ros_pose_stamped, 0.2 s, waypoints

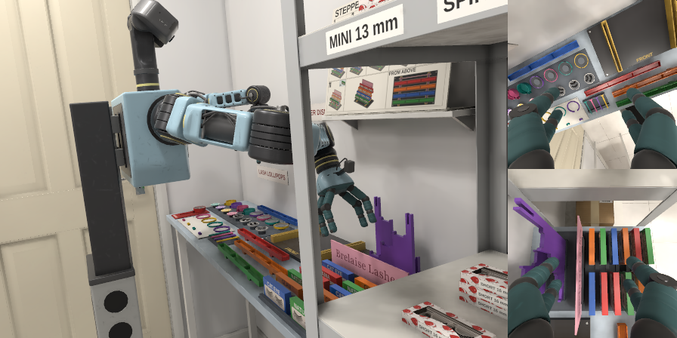R 398 -382 175, 0 -47 -88, -100 0 0, 92, tips 19 -54 131, 19 55 131, -19 55 131, -19 -55 131. L 456 169 284, 0 0 -100, -42 -91 0, 92, tips 19 55 132, 19 -53 132, -19 -53 132, -19 53 132. Base. Camera -145 -1118 451, 39 91 -14, 91 -41 -9
right_pose: {position: {x: 0.3980, y: -0.3824, z: 0.1746}, orientation: {x: 0.687, y: -0.685, z: 0.172, w: 0.173}}
right_gripper: {position: 0.0922}
right_thumb: {thumb_x: 0.0186, thumb_y: -0.0537, thumb_z: 0.1311}
right_index: {index_x: 0.0186, index_y: 0.0547, index_z: 0.1313}
right_middle: {middle_x: -0.0186, middle_y: 0.0547, middle_z: 0.1313}
right_ring: {ring_x: -0.0186, ring_y: -0.0547, ring_z: 0.1313}
left_pose: {position: {x: 0.4564, y: 0.1686, z: 0.2835}, orientation: {x: -0.977, y: 0.215, z: -0.002, w: 0.001}}
left_gripper: {position: 0.0921}
left_thumb: {thumb_x: 0.0186, thumb_y: 0.0551, thumb_z: 0.1316}
left_index: {index_x: 0.0186, index_y: -0.0532, index_z: 0.1319}
left_middle: {middle_x: -0.0186, middle_y: -0.0532, middle_z: 0.1319}
left_ring: {ring_x: -0.0186, ring_y: 0.0530, ring_z: 0.1318}
base: {forward: 0.0000, left: 0.0000, turn_left: 0.000}

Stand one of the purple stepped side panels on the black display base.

right_pose: {position: {x: 0.4013, y: -0.3831, z: 0.1720}, orientation: {x: 0.682, y: -0.687, z: 0.176, w: 0.177}}
right_gripper: {position: 0.0849}
right_thumb: {thumb_x: 0.0185, thumb_y: -0.0488, thumb_z: 0.1311}
right_index: {index_x: 0.0186, index_y: 0.0502, index_z: 0.1313}
right_middle: {middle_x: -0.0186, middle_y: 0.0502, middle_z: 0.1313}
right_ring: {ring_x: -0.0186, ring_y: -0.0502, ring_z: 0.1313}
left_pose: {position: {x: 0.4449, y: 0.1845, z: 0.2636}, orientation: {x: -0.959, y: 0.285, z: -0.001, w: 0.001}}
left_gripper: {position: 0.0831}
left_thumb: {thumb_x: 0.0186, thumb_y: 0.0512, thumb_z: 0.1312}
left_index: {index_x: 0.0186, index_y: -0.0497, index_z: 0.1315}
left_middle: {middle_x: -0.0186, middle_y: -0.0497, middle_z: 0.1315}
left_ring: {ring_x: -0.0186, ring_y: 0.0495, ring_z: 0.1314}
base: {forward: 0.0001, left: 0.0000, turn_left: 0.000}
